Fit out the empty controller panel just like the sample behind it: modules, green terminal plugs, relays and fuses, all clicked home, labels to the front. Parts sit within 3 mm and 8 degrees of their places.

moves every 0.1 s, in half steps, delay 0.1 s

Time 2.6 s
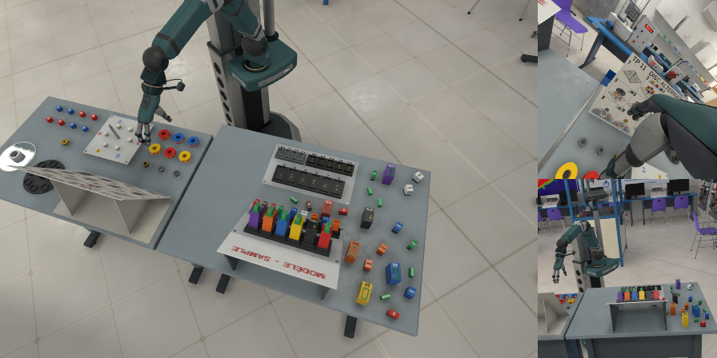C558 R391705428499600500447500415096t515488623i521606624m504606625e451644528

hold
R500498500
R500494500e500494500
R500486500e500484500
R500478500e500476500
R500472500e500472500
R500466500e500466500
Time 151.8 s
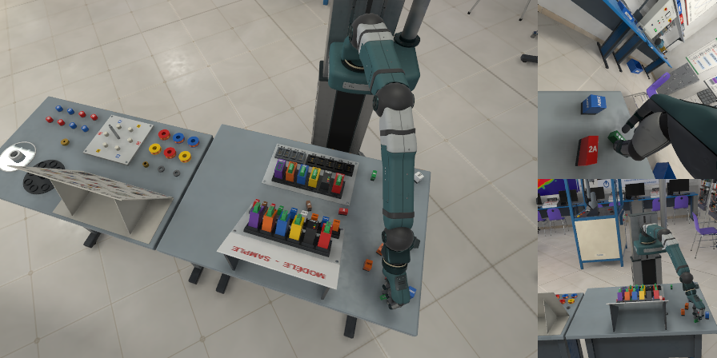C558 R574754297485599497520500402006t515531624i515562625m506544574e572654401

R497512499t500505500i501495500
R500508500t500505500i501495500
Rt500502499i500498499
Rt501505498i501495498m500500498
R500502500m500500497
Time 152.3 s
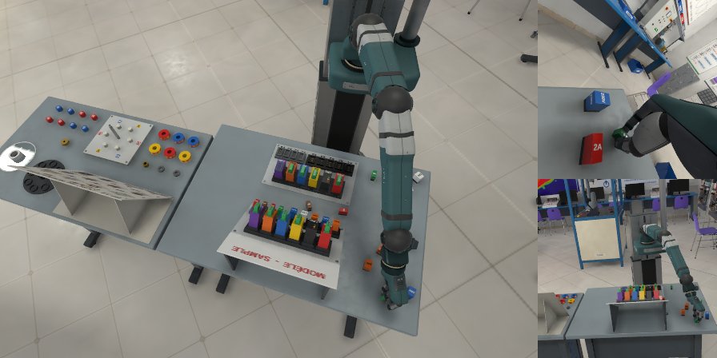C558 R574756297485599497520500402001t515535624i516558625m506544574e572656400

R500504500499502498500t501506499i501495499m500500497
R497504499500512491500i500495499m500500497
R496502500501522484500m500500497
R496502500502528479500m500500497
R496502500502530479500
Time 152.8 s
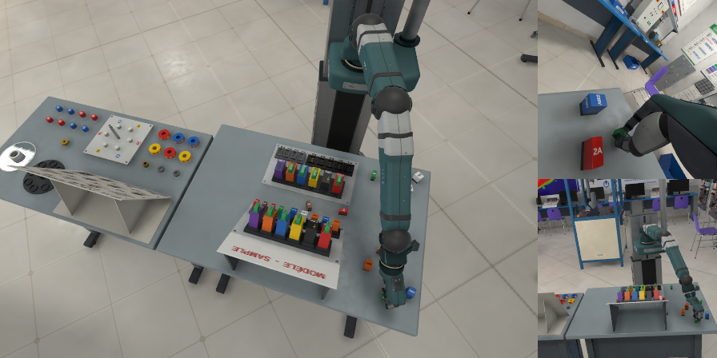C558 R574756297493600499510500400000t515536624i516557625m506544569e571657400

R496502500502530479500m500500497
R496502500499530478500
R496502500497528479500
R496504502495528480500
R495504502495528478500
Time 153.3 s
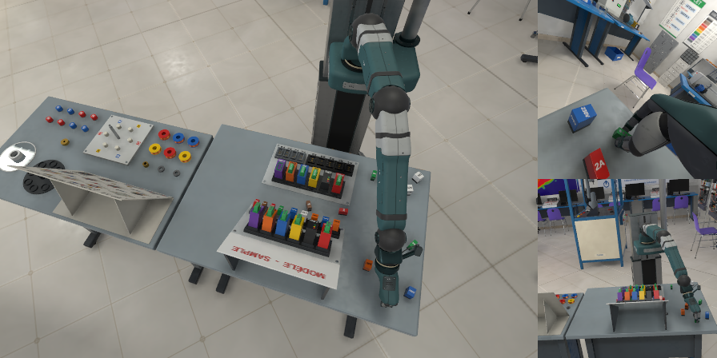C558 R574756297512599498483500401000t515536625i516557625m507544566e570656400

R495504502495528478500
R495506502493528479500
R495506504493526479500
R497506503490526478500
R497506503490526478500
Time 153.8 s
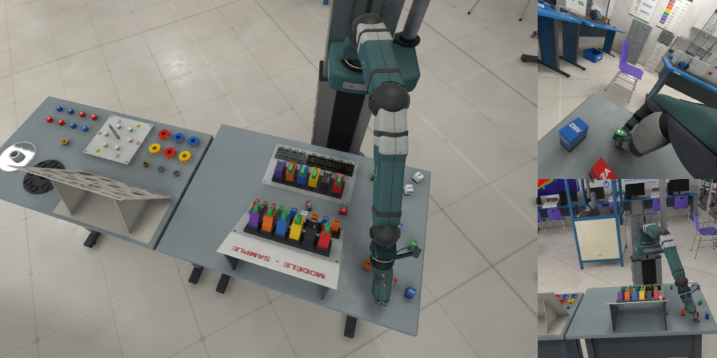C558 R573757297529595486458500409001t515535625i516558626m507544566e569654401

R498508505488524479500
R498508505486524478500
R498508505486522478500
R497510503484522479500
R498510505481520478500
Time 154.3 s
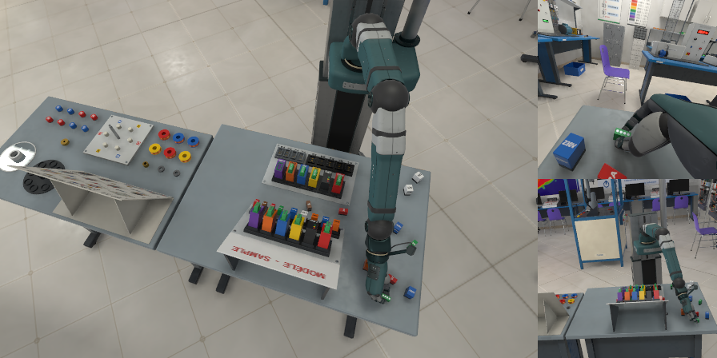C558 R573757297543585468439500420001t515535625i516558626m507544566e568652401

R500510504481518478500
R499510503485514482500
R499508503488510488500
hold
hold
